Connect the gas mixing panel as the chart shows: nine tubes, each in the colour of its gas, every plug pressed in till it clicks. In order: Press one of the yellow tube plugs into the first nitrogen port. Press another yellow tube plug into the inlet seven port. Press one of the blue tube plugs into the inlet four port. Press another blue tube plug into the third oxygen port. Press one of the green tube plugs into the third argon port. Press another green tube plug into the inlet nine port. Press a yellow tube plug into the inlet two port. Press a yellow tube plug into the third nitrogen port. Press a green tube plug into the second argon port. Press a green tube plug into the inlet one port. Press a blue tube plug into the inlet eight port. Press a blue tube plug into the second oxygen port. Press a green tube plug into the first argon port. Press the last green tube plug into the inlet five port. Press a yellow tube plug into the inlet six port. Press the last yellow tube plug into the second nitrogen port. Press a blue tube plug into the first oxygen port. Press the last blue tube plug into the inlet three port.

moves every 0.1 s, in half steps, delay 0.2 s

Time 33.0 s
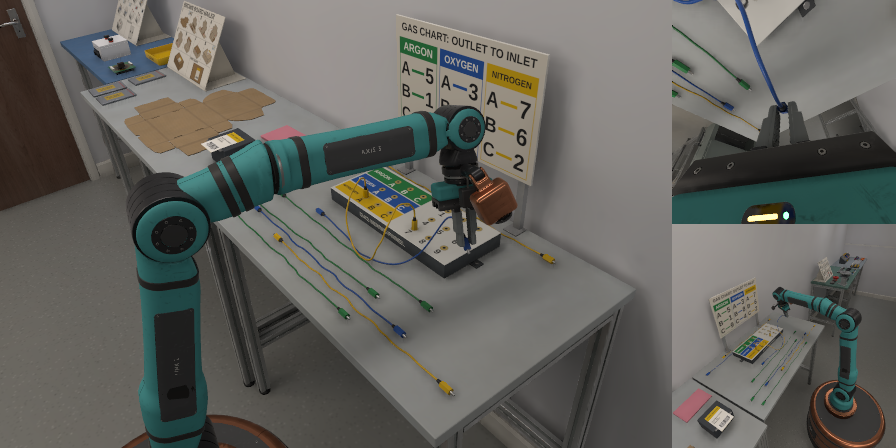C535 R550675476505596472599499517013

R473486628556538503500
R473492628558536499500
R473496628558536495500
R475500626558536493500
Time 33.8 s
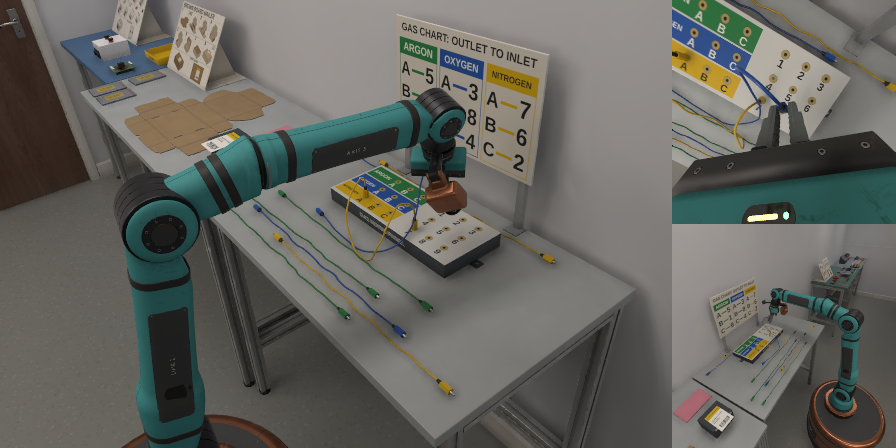C535 R543673519509594532597499475013

R492580533529522490500
R497576510520514493500
R498560500512510493500
R498538498506506496500
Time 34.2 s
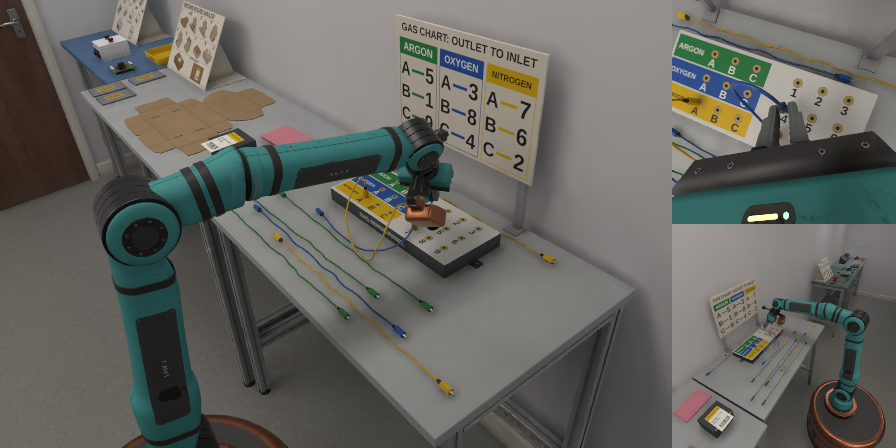C535 R541684529521584550592500461013

R498518498
hold
hold
hold
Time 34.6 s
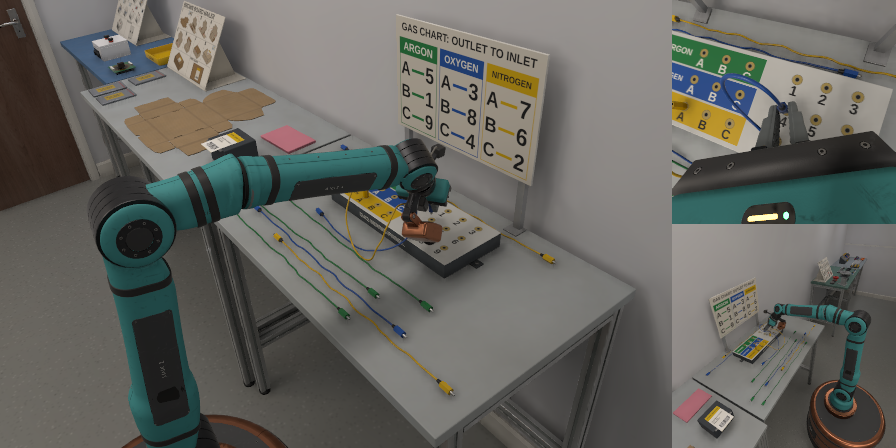C535 R541690529525582552591500458013

R500508498
R500518500
R500524500
R498524500
R498522498
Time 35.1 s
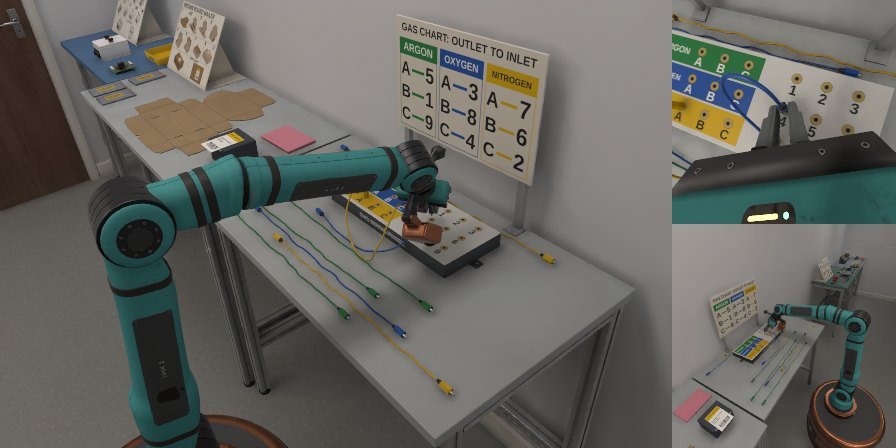C535 R541692529525582552591500458013

R498520498
R498522498
R498524498
hold
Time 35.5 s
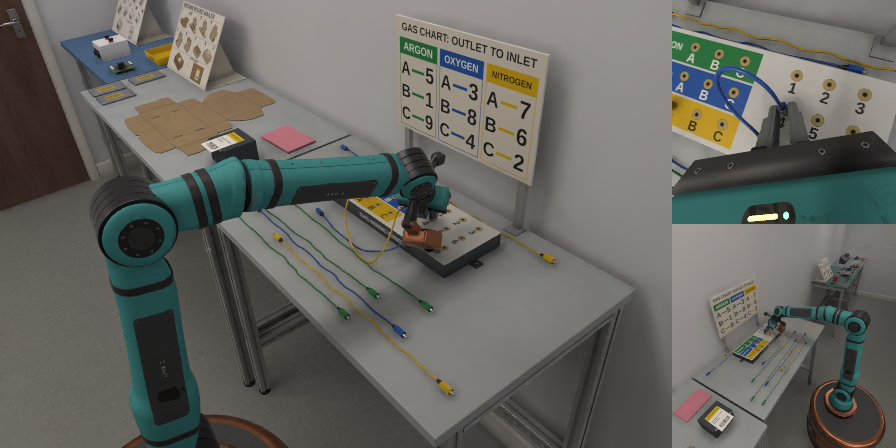C535 R541695529525581553591500458013

hold
hold
hold
R498504498
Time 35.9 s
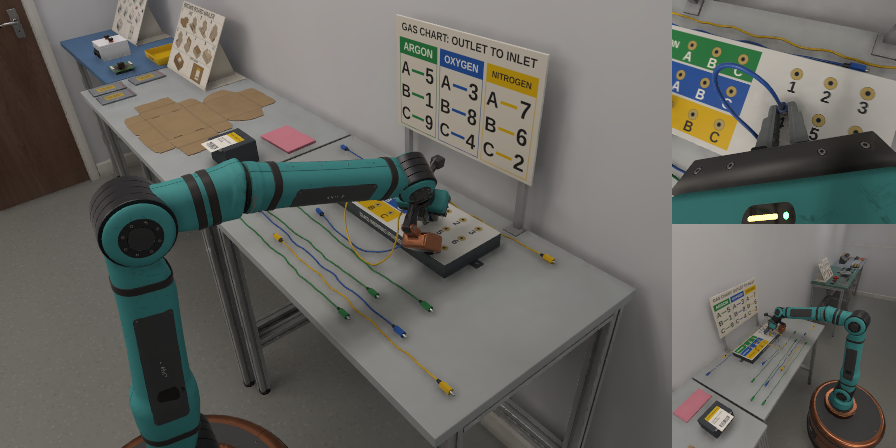C535 R541697529525581553591499458013

R498496498
R498494498
hold
hold
R498494498500500500513
